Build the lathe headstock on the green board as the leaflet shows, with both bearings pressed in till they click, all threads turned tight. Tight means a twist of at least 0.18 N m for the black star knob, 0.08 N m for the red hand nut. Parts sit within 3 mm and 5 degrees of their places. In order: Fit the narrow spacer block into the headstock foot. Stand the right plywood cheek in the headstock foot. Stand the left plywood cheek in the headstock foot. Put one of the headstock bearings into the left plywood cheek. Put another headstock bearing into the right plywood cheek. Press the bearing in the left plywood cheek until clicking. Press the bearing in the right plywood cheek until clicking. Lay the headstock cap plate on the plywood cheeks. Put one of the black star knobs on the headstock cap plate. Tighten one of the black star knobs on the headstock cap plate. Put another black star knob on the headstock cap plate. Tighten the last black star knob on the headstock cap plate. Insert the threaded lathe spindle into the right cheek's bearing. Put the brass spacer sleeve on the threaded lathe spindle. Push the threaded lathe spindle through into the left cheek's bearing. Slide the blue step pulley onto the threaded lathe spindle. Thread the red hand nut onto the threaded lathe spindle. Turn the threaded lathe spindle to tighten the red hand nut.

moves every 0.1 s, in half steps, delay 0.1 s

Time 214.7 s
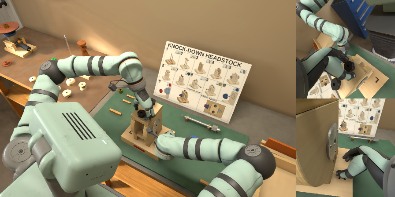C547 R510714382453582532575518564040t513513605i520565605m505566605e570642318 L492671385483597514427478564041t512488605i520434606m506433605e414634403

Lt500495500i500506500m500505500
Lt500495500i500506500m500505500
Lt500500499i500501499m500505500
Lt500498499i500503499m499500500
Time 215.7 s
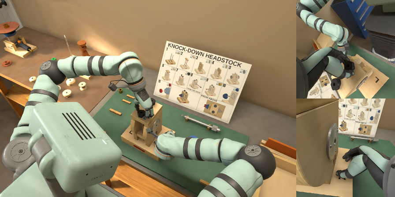C547 R510714382453582532575518564040t513513605i520565605m505566605e570642318 L493671385483597515428478565027t512481605i520442606m506442605e414634403

L499498497500540500500t501488497i499508498
L497498496502566501500m500504499
L496498498502592501500
L496500498500608500500
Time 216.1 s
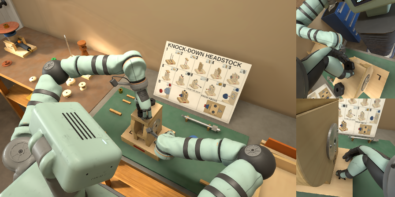C547 R510714382453582532575518564040t513513605i520565605m505566605e570642318 L492671385487598518446478581027t513482604i520442606m506442605e418633403

L496500500500612500500
L496498500500612500500
L496498500501614498500t501486497i499509498m500505498
L496500503501614498500
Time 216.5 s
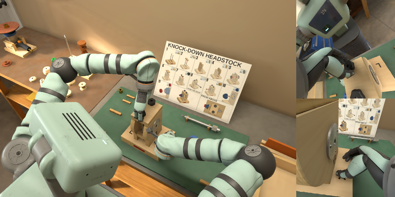C547 R510714382453582532575518564040t513513605i520565605m505566605e570642318 L492671385507598521531478592027t512482604i520441606m505442605e428627399

L498498504502614501500t501485497
L498498504502614501500
L498500504501614498500i498510497m500506498
L500500504499614497500t502483496i498511497m500507498
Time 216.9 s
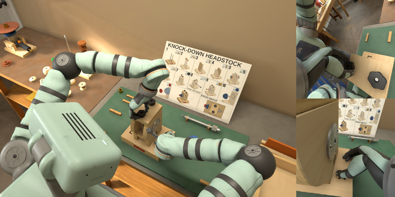C547 R510714382453582532575518564040t513513605i520565605m505566605e570642318 L492671385520598508591478536027t512481604i520441606m505442605e435617392

L502498505500614500500
L502498505500612500500
L503498504500612500500
L503500504498614499500
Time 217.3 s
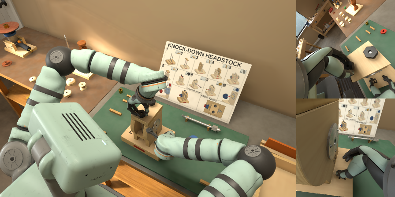C547 R510714382453582532575518564040t513513605i520565605m505566605e570642318 L492671385519598490586478454027t512481604i520441605m505442605e433609387

L505500503498614499500
L506498501498612499500
Rm498506502 L504498500498612499500
L505500498498612499500
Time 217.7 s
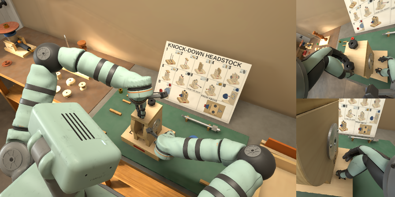C547 R510714382453582532575518564040t513513605i520565605m505566605e570642318 L492671385504597478520478405027t512481604i520441605m505442605e424606389

L505498498498612499500t501488498i499508499m500504499
L504498497498586499500t501487497i499509498m500505498
L504498497501540498500t502488497i500508498
Lm500504499
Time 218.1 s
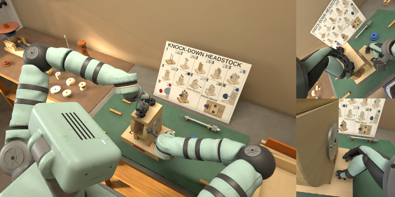C547 R510714382453582532575518564040t513513605i520565605m505566605e570642318 L492671385487597481447477418027t512482605i520441606m505442605e414610393

L501498498t501486497
Lt502484496i499508498m500505499
Rm499506502 L501498498497496501500t501492499i499504499m500503499
L501498498497492501500t500501500i499500500m500500499
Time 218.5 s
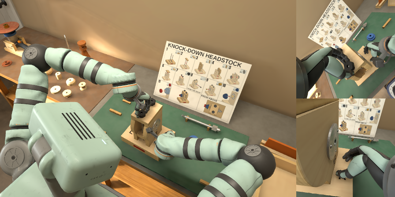C547 R510714382453582532575518564040t513513605i520565605m505566605e570642318 L492671386487598483443478421027t512482604i520442605m505442605e413611393

L501498498500488500500i500499500m500499500
L501498498500484500500t500502500i500498500m500498500
Rm499507503 L499498497500472500500t501502500i500498500m500498500
L498498499500456500500t501503500i500497500m500497500
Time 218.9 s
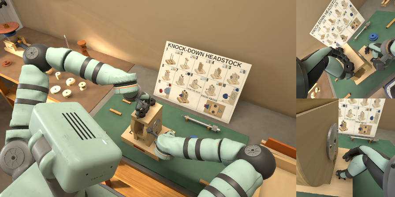C547 R511714382453582532575518564040t513513605i520565605m505565605e570642318 L492671385489597481451478416031t512484605i520440605m505440605e414610393

L497498501499438502500t501505500i500494500m500493500
L497498501499418502500t500503500m500493500
L496500498500408500500i500496500m500496501
L496498498502406501500
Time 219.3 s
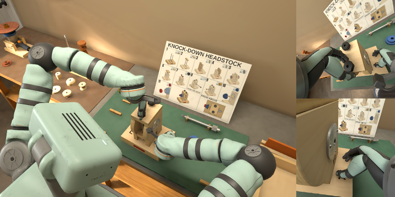C547 R511714382453582532575518564040t513513605i520565605m506566605e570642318 L492671385498597477492477403040t513488605i520435605m505434605e420607390

Rm498507502 L496498500502406501500
L496498498500406500500
L496498498500404500500
L496500498502404501500e533520501
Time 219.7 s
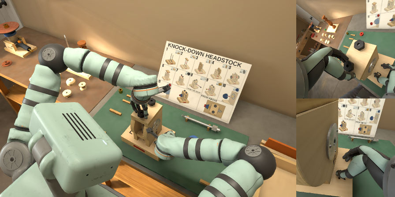C547 R511714382453582532575518564040t513513605i520565605m506565605e570642318 L492671385514597482559477422042t513488605i520433605m505433606e429607387

L497500496502406501500
L499498497500408500500
L499498497500428500500
L498498499500466500500
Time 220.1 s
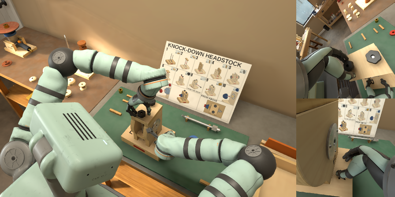C547 R511714382453582532575518564040t513513605i520565605m506565605e570642318 L492671385522597498597478488042t513488605i520433605m505433606e435611388

hold
hold
Lt500496500i500503500m500504500
Rm497507502 Lt500494500i500505500m500506500
Lt500494500i500505500
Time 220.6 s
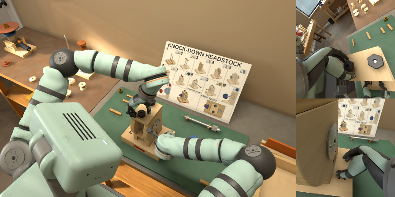C547 R511714382453582532575518564040t513513605i520565605m506565605e570642318 L492671385522598499597478497041t513488605i520434605m505434606e435612389

Lt500495500i500505500m500506500
Lt500495500i500506500m500506500
Lt500495500i500506500m500501500
Lt500493498i500503499m500504498
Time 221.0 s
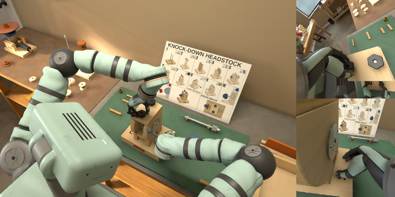C547 R511714382453582532575518564040t513513605i520565605m505566605e570642318 L492671385522598499597478496030t513482605i520439606m505440606e435612389

Rm498507501 Lt501485496i499506498m500507497
Lt502479494i499510497m500511496
L500498500500508500500t502480494
L500498500500518500500t502480494i499511497m499511496
Rm499507502 L500498500500534500500
L499498502500548500500
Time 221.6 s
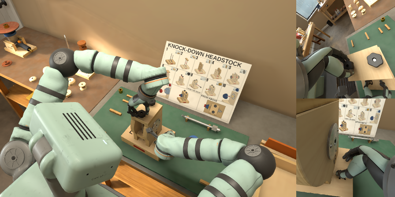C547 R510714382453582532575518564040t513513605i520565605m505566605e570642318 L492671385522598498597478490027t513480604i520440605m505441605e435612388

Rm499506503 L501498503500558500500
L501498503501562498500
L501496503499564497500
L503498504498564499500t499480494m501509497
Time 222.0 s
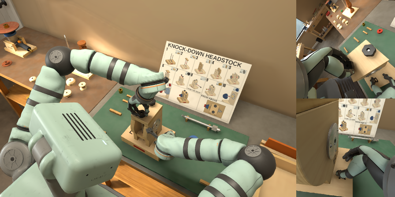C547 R510714382453582532575518564040t513513605i520565605m506566605e570642318 L492671385519598489585478451026t515480604i520440605m504442605e433609387

L503498504500568500500
Rm498506502 L503496504500570500500t496481494
L504496502501562498500
L504498502499548497500
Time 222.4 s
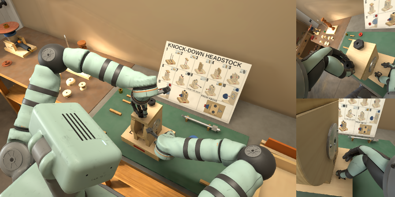C547 R510714382453582532575518564040t513513605i520565605m506566605e570642318 L492671385511598481550478416025t517479604i520441605m504442605e429606387

L502498501498528499500
Rm498505502 Lt493481494
L504496500501504498500
L504496502501502498500t491481494
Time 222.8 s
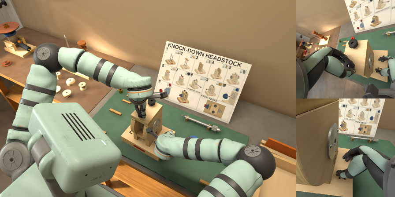C547 R510714382453582532575518564040t513513605i520565605m505566605e570642318 L492671385506597479531478407025t518479604i520441605m504443605e426606388

Lt494486496i499508498m501506498
L503498499t497495499i500503500m500502500
Lt500501500i500499500m500499500
Lt500501500i500498500m500499500
Lt500502500i500498500m501498500
Lt500502500i500497500m500498500
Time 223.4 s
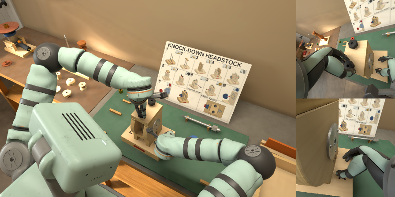C547 R511714382453582532575518564040t513513605i520565605m505566605e570642318 L492671385506598479530478407028t519481604i520439605m504441605e426606388

Lt499506500i500494500m500494500
Lt497508500i500493500m501491500
Lt496506500i500495500
Lt496504500m501496500
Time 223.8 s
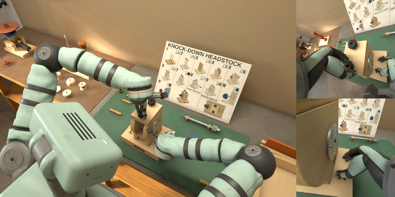C547 R511714382453582532575518564040t513513605i520565605m505565605e570642318 L492671385507598479530478407039t518486604i520434605m504435605e426606388

Lt497501500
Lt498501500
hold
Rm499506502 Lt499500500
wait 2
R499502497 L500482500
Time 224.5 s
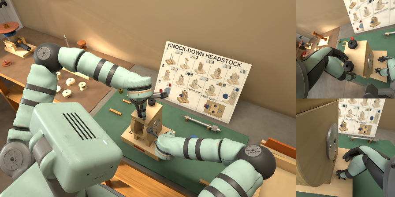C547 R511714382453582532575518564040t513513605i520565605m506565605e570642318 L492671385507598479530478407046t513490604i521432605m505431605e426606388

R501494498m498506502 L500468500
R510476494 L498464499
R518460487 L498466499
R517458484m501498499 L497478496
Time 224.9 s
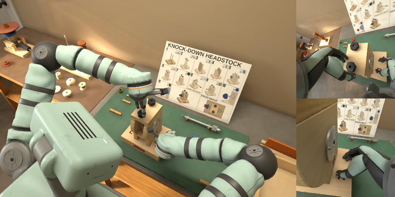C547 R512712381453582532575519563042t513513605i520565605m504570607e570640316 L492666386507597479530478407046t513490604i521432605m505431605e424604386

R513466487m501495498 L497492496
R505480494m501495498
hold
hold
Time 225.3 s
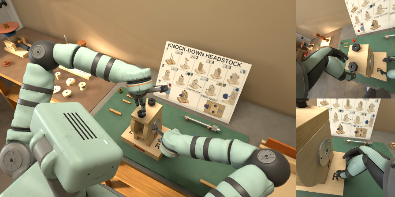C547 R515705379453582532575519563041t513513604i520565605m505567606e573635311 L492664385507598479530478407046t513490604i521432605m505431605e424603386

R498498499 L498498499
hold
hold
L497496496
